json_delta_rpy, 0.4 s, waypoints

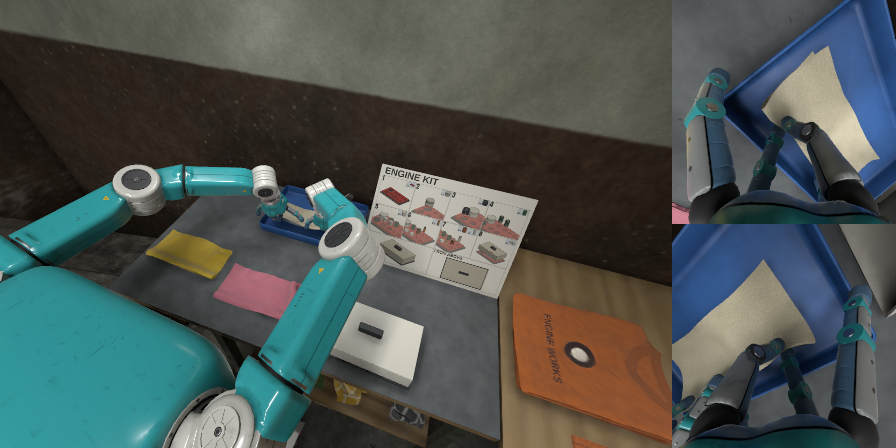R 647 -143 53, 31 2 -95, -92 -23 -31, 0, tips 0 -8 126, 84 0 118, 0 4 127, -75 0 122. L 633 33 51, 32 7 -94, 92 22 33, 0, tips 0 5 125, 75 0 122, 0 -6 128, -76 0 122. Base. Camera 31 -405 782, 64 25 -72, 39 -92 3

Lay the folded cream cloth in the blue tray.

{"right": {"position": {"x": -0.2, "y": 0.1, "z": 0.0}, "grip": 0.02, "thumb": {"thumb_x": 0.0, "thumb_y": -6.7, "thumb_z": -3.5}, "index": {"index_x": 9.7, "index_y": 0.0, "index_z": -7.1}, "middle": {"middle_x": 0.0, "middle_y": 6.5, "middle_z": -4.5}, "ring": {"ring_x": -16.3, "ring_y": 0.0, "ring_z": -8.7}}, "left": {"position": {"x": -0.2, "y": -0.1, "z": 0.1}, "rotation": {"roll": 0.0, "pitch": 0.1, "yaw": 0.0}, "grip": 0.03, "thumb": {"thumb_x": 0.0, "thumb_y": 10.7, "thumb_z": -1.6}, "index": {"index_x": 13.6, "index_y": 0.0, "index_z": -7.7}, "middle": {"middle_x": 0.0, "middle_y": -6.9, "middle_z": -4.6}, "ring": {"ring_x": -15.8, "ring_y": 0.0, "ring_z": -9.7}}}
